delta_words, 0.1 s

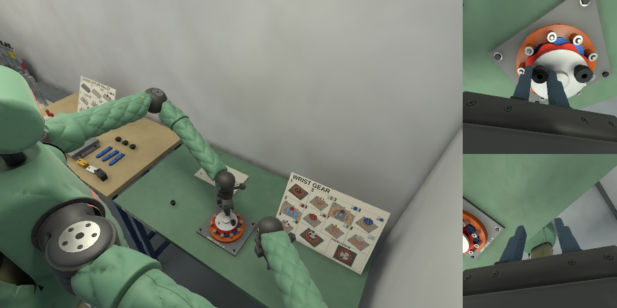R 103 976 483, 0 100 0, 41 0 -91, 48. L -51 1062 774, 0 100 0, 21 0 -98, 25. Base. Camera 1159, -2 67 74, 100 3 0

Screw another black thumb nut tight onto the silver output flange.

R right 0 tipaway 0 L away 1 cw 26 open 10 B500500500
